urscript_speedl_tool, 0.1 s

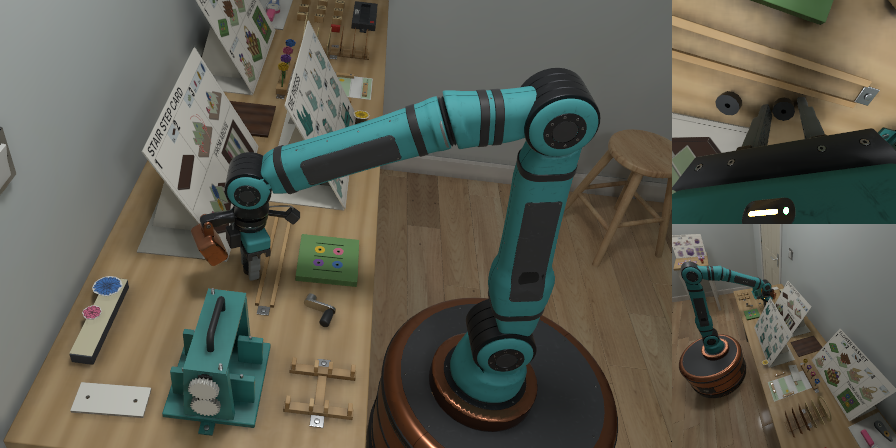R -95 966 940, 0 100 0, 42 0 -91, 37. Camera 1783, 6 66 75, 100 -9 0

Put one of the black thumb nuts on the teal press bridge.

speedl(in_tool([-0.003, -0.003, 0.001, 0.00, 0.00, 0.00]), a=5)
rq_move(255)
